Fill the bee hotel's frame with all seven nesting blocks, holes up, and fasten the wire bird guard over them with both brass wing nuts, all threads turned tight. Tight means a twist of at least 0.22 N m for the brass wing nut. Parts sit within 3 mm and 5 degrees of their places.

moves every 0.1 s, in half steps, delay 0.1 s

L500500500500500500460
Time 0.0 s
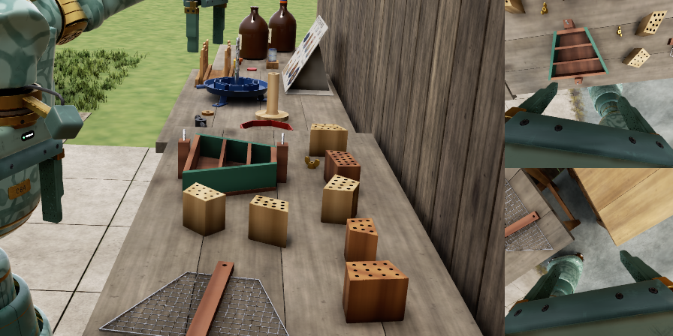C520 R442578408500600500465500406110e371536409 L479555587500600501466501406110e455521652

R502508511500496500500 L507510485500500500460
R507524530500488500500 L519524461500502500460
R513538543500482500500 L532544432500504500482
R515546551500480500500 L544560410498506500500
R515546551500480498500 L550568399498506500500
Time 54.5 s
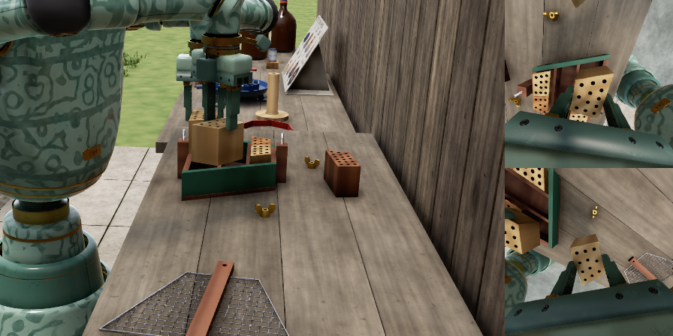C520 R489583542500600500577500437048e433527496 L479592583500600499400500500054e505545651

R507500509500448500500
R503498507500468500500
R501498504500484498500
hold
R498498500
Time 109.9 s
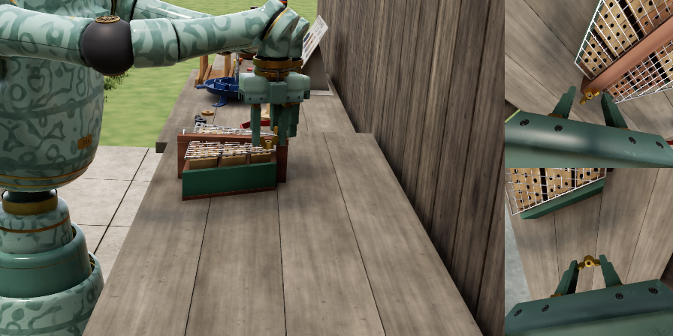C520 R510593550500600500596501529039e444544521 L520602600500600500434500575048e484558663

L498498500500386502500
L498500502500386502500e503486505
L500498502500384502500
L498498502500384502500
L498498500500386502500
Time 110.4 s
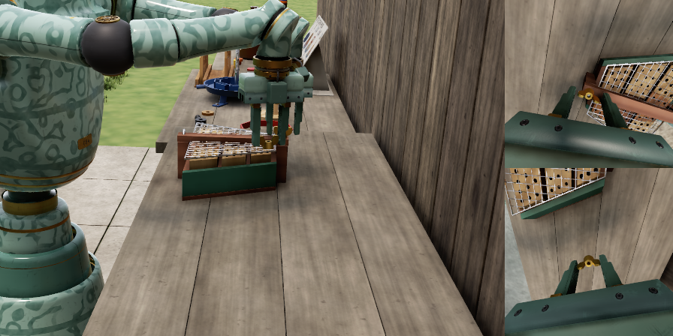C520 R510593549500600500596501529039e444544521 L520602600500600500402500480048e486554664

L498500500500386502500
L500498500500410502500
L500498502500456500500
L500498502500488500500
hold
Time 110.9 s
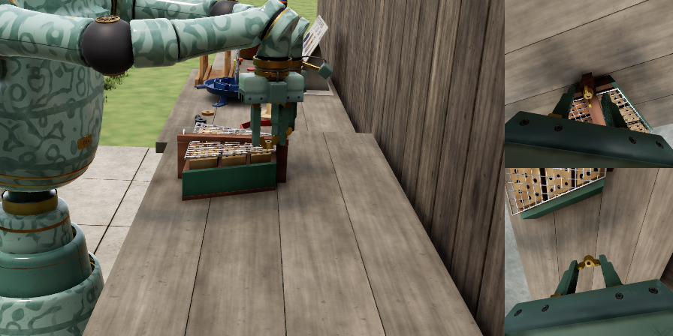C520 R510593549500600500596501529039e444544521 L520602600500600500449500414048e486549665

hold
hold
L496500501
L493498503500502500460
L495498503500500500460
L498498502500500500464
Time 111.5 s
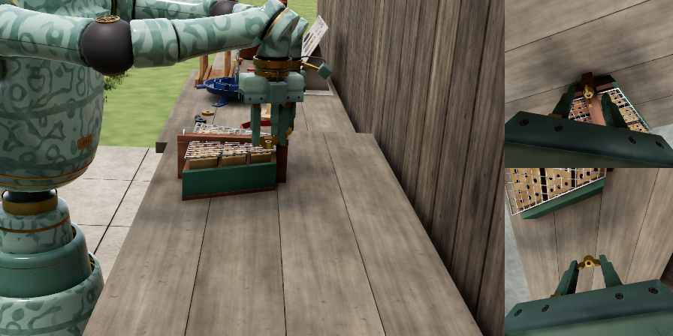C520 R510593549500600500596501529039e444544521 L520602600500600500449500414036e486549665

hold
L498500500500508500500
L498500500500548500500
L498500500500592498500
L498498498500614498500
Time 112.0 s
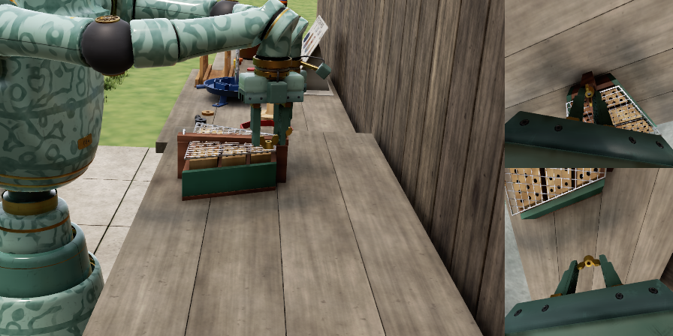C520 R510593550500600500596501529039e444544521 L519602601500600500438500422016e486550665

L498498498500618498500
L498498498500620498500
L498498498498620498500
L496498497498620498500
L496498497498620498500
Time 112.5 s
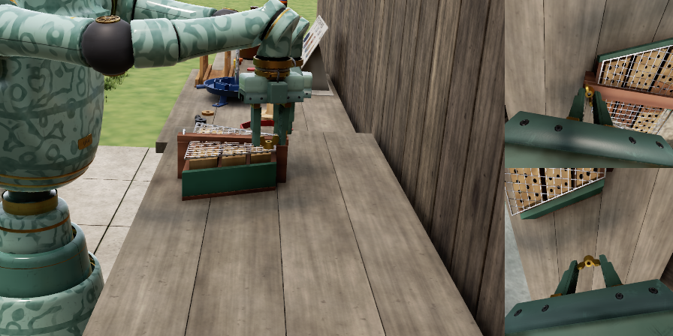C520 R511593550499600500596501529039e444544521 L520602601500600500401500517016e485555664

L496498497498620498500
L496498497500618498500
L496498497500618498500e492528488
L496498497498620500500
L496498499498620500500
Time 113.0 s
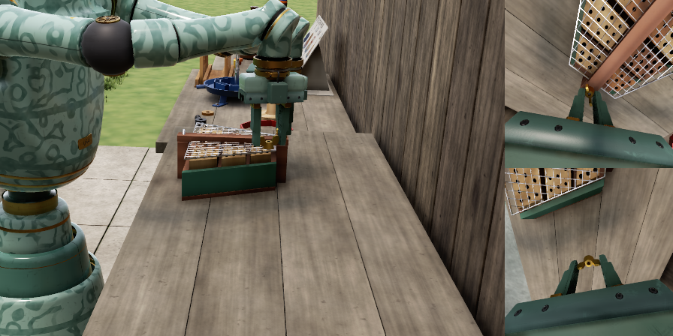C520 R511593549499600500596501529039e444544521 L520602600500600501469500595016e484561662

L496498499500618498500
L496498499500618498500
L496498499500620498500
L498498502500620498500
L498498502500620498500
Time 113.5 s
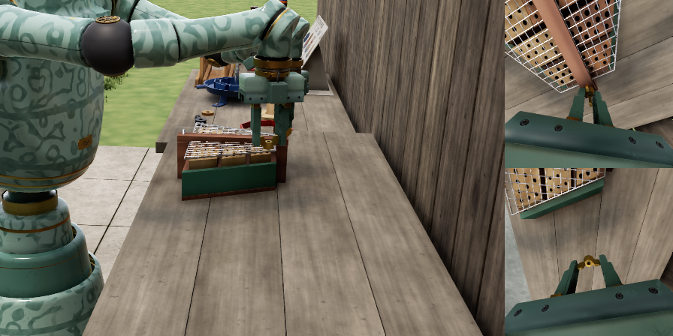C520 R511593549499600500596501529039e444544521 L520602600500600500570500571016e482566659

L498498502500620498500e495508491
L500498502500612498500
L500498502500572500500
hold
hold
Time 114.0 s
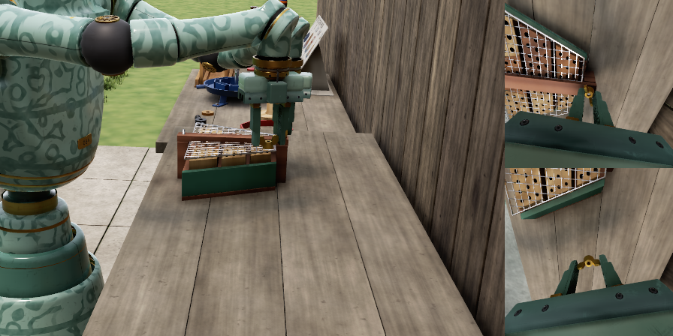C520 R510593549500600500596500529039e444544521 L519602600499600499599501486017e480569657

L500498500500506498500
hold
hold
L500498500500504498515
hold
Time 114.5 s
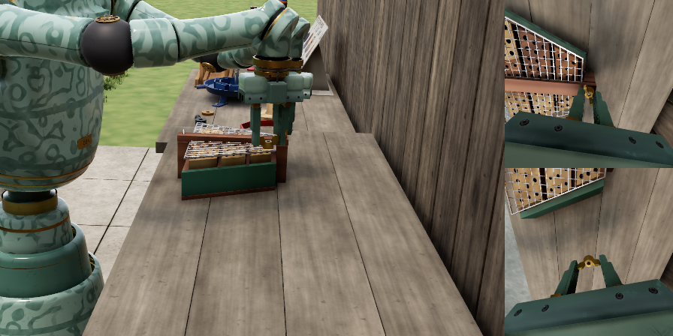C520 R510593550500600500596501529039e444544521 L520602600499600500599501484017e480569657

hold
hold
L498498502
hold
hold
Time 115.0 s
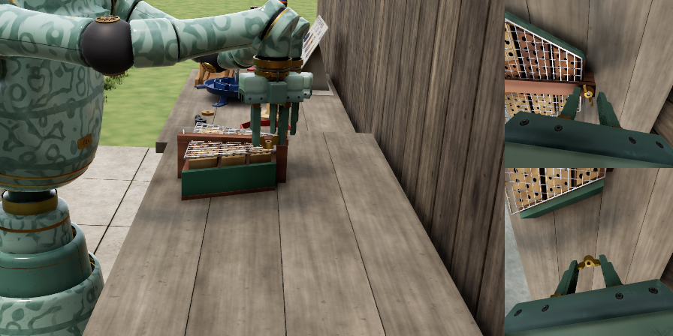C520 R510593549500600500596501529039e444544521 L520602600500600500598500482032e480569657

hold
L501468506500496500500
R496498501500496498500 L507442519500488500500
R487498514500478498500 L523446557500468500500
R475500526500454500500 L535466589500450500500
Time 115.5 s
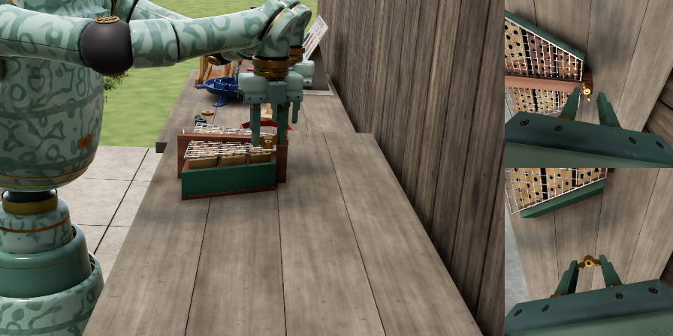C520 R510593550500600500595500532039e444544521 L521594603500600500599500488032e482565659

R465500541500428502500 L539484600500444502500
R455498551500410502500e493510491 L537494592500448502500
R450498554500402500500 L525498565500462500500
R450498556500400500500 L516498539500476500500
R450500556500400500500 L507498517
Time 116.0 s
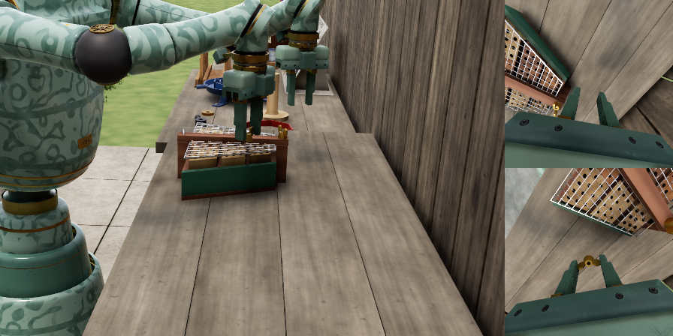C520 R499593562501600500548500588039e443548518 L530592625500600500595500531032e485560676

R450500556500400502500
R448500556500400502500
R450498556500400500500
R450500556500400500500
R450500556500398502500e508530526
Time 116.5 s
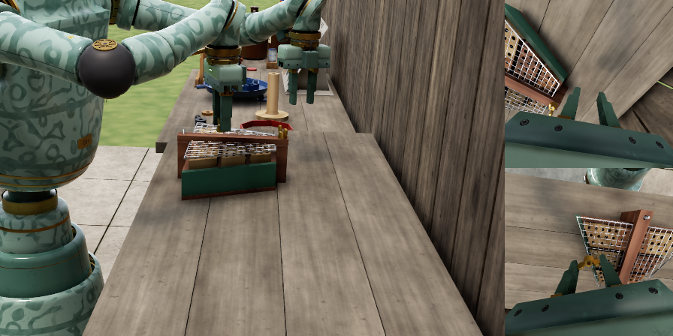C520 R486593577501600500458501591039e443554521 L531591626500600500594500534032e485559678

R450500556500398502500e509532530
R450498556500400500500e510516526
R450498556500402500500e509508528
R450498554500404502500e511500528
R458500545500418502500e510502526 L498500502
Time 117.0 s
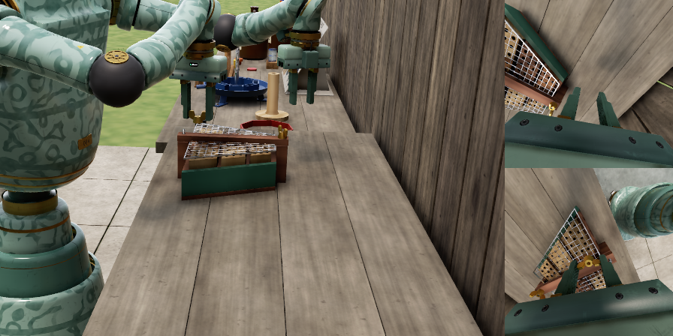C520 R473593592501600500402501520039e445559528 L531591626500600500594500533032e485559678

R468500535500434500500
R477500525502454500500
R485500516502472500500
R492498509500486500500
hold
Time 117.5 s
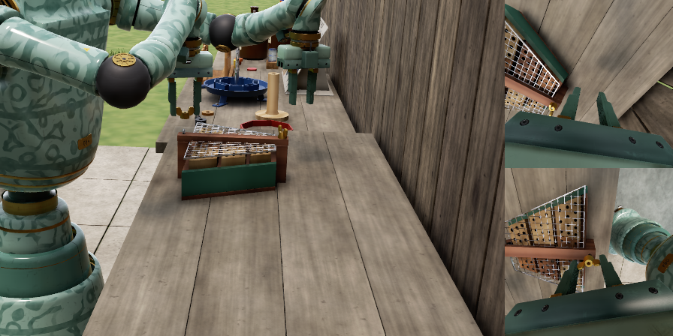C520 R466593599500600501404500473039e447561533 L531592626500600500594500533032e485560678

hold
hold
hold
R497514506
R496526511
R496526510
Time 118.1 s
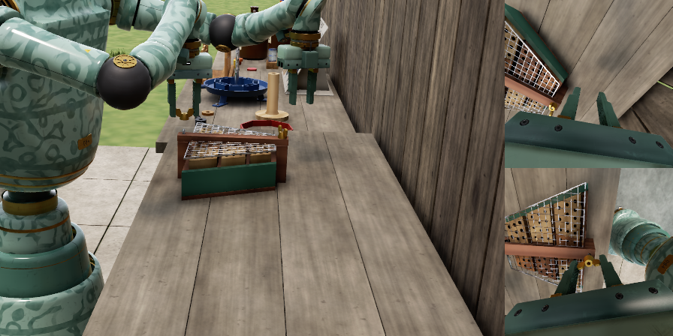C520 R466595600500600500404500472039e447562534 L531592626500600500594500533032e485560678

R497518506
R498516502
R498516500
R498518500
R498518500
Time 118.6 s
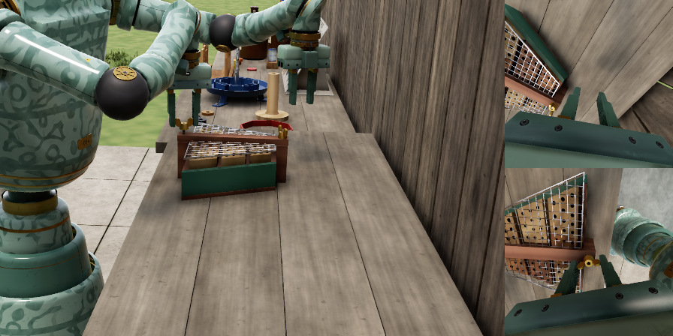C520 R466600601500600500404500472039e446567536 L531592626500600500594500533032e485560678

hold
R498504502
hold
hold
R500504502500550500500
R500504502500598500500e506472491
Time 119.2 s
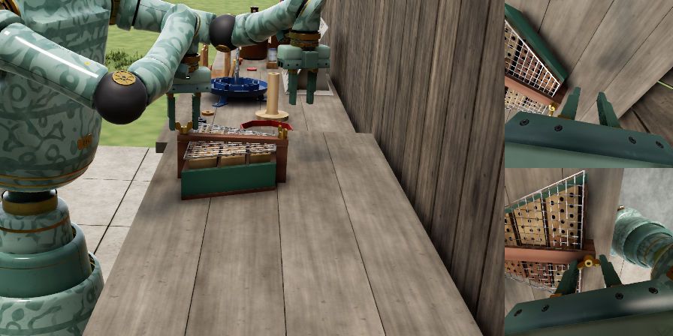C520 R466602601500600500403500476039e445569536 L531592626500600500594500533032e485560678

R500502502500618500500
R498502502500620500500
R498502502500620500500e508462489
R498502502500620502500
R498502502500620500500
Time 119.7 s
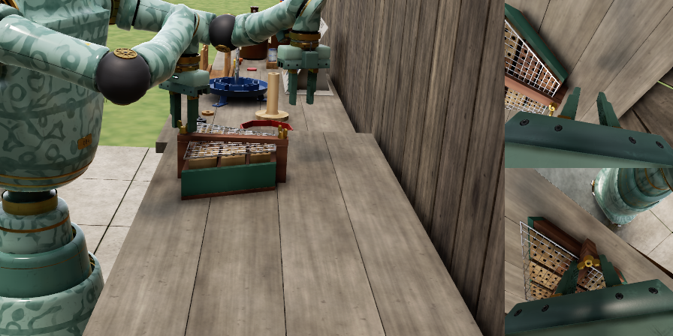C520 R466602601501600500432500574039e447559533 L531592626500600500594500533032e485560678

R498502502500620500500
R498502502502620500500e503462496
R497502504502620500500
R497502504502620500500
R497502504502620500500
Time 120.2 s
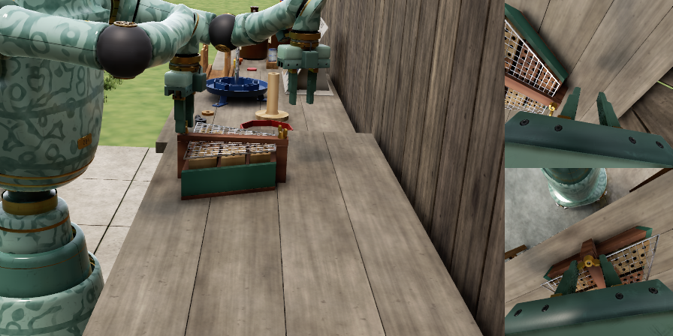C520 R466602601500600500535500594039e448548531 L531592626500600500594500533032e485560678

R497502504502620500500
R497502504502620500500e501462504
R497502504502620500500
R497502506502620500500
R497502506500620500500
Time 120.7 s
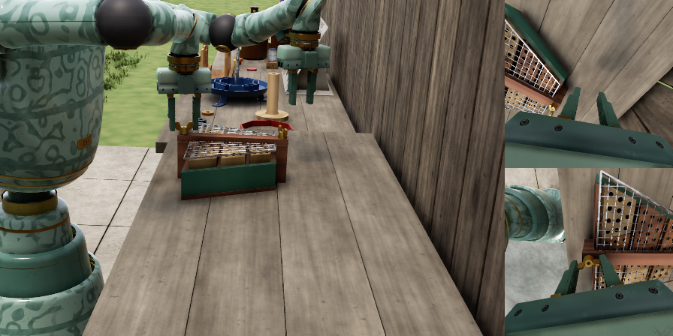C520 R466602600500600500599500511039e449536531 L531592626500600500594500533032e485560678

R499502506500620500500
R499500506500620500500
R499500504500620500500e495458515
R499500504502620498500
R499500504500620498500
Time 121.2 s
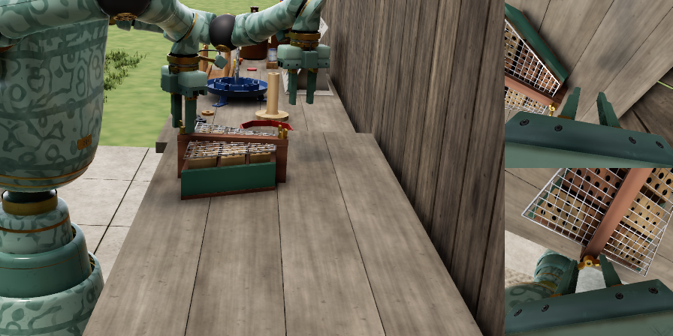C520 R465602601500600500555500417039e448524535 L531592626500600500594500533032e485560678

R501500504500620500500
R502500502502620500500
R502500502500620498500
R502500502500612498500
R502500502500570498500
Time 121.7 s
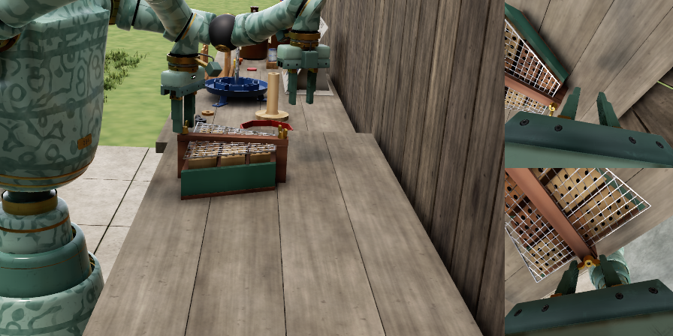C520 R465602601500600500451500413039e445512542 L531592626500600500594500533032e485560678

R502500502502526500510
R502500500502504500509
R500500500
hold
R498498502500492498500 L498498500
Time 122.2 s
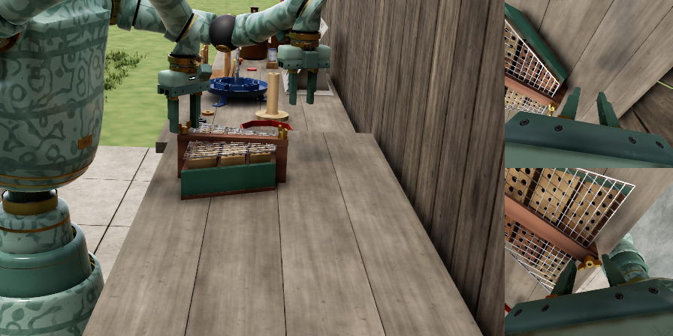C520 R466602601500600500433500426048e444508544 L531592626500600500594500533032e485560678

R498498500500452500500
R498500500498408500500
R500500500498388500500
R500500500500384500500
R500500500500384500500
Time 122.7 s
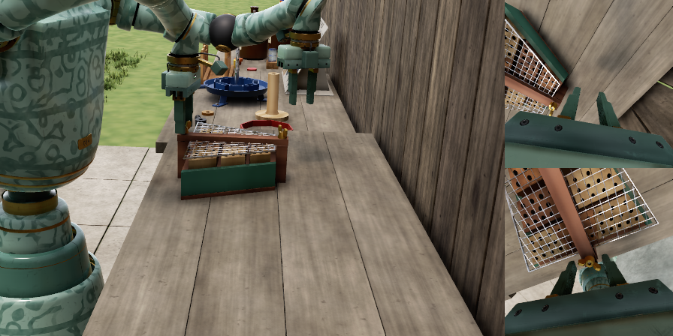C520 R466602601500600500493500400048e446515540 L531592626500600500594500533032e485560678

R498500500500384500500
R498500500500384500500
R498500500498384500500
R498500500498384500500
R500500500500384500500
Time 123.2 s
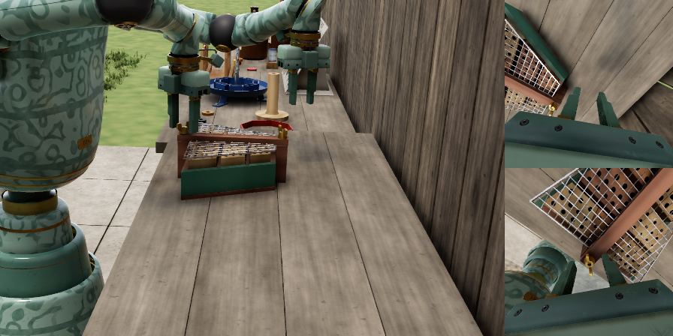C520 R466602601500600500585500447048e448527534 L531592626500600500594500533032e485560678

R500500500500384500500
R498500500500384500500
R498498500500384500500
R498498500500384500500
R500500500500382498500e500548498
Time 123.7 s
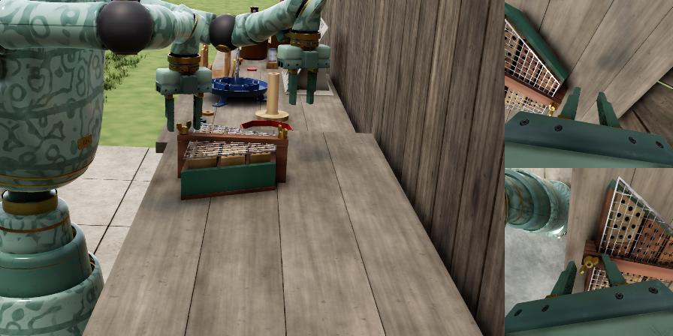C520 R466602601499600500587501549048e449538532 L531592626500600500594500533032e485560678

R500500500500382498500
R498500502500384500500
R498500502498384500500
R498500502500384500500e495546503
R498500500500392500500
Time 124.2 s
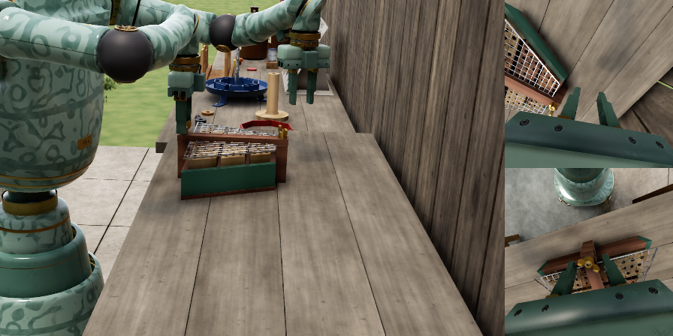C520 R466602601500600500497500600048e448549531 L531592626500600500594500533032e485560678

R500500500500432500500
hold
R500498500500496498500
hold
R498500500
